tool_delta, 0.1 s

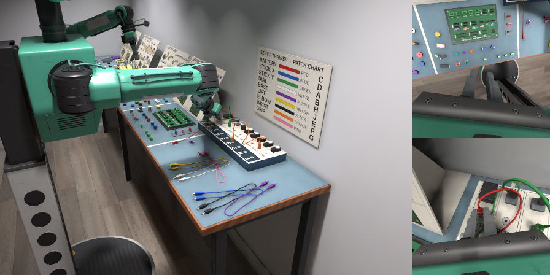R 61 606 1471, 43 70 57, 79 1 -61, 10. L -345 326 1557, 22 97 -12, 12 -15 -98, 19. Base. Camera 669, 0 44 90, 100 0 0

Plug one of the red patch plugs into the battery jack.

R498500502500498500491 L501500500 B500500500
